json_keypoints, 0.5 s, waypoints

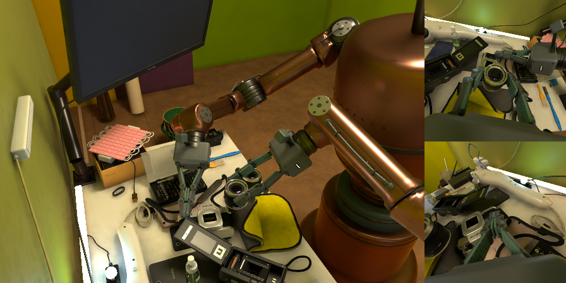R 767 115 812, 36 80 -49, 91 -41 0, 0. L 631 137 870, 79 -8 -60, -11 -99 0, 61. Camera 859 684 1466, -22 -76 -61, -96 29 -2
{"right": {"points": [724.8, 19.5, 870.4, 758.2, 119.1, 811.5, 776.5, 111.0, 811.6]}, "left": {"points": [535.8, 147.3, 941.9, 626.7, 96.7, 869.5, 635.4, 177.6, 869.7]}}

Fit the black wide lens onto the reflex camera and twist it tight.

{"right": {"points": [725.6, 20.6, 859.7, 758.2, 119.0, 798.4, 776.5, 110.9, 798.3]}, "left": {"points": [610.1, 148.7, 929.5, 707.1, 116.8, 857.6, 705.0, 186.4, 857.5]}}
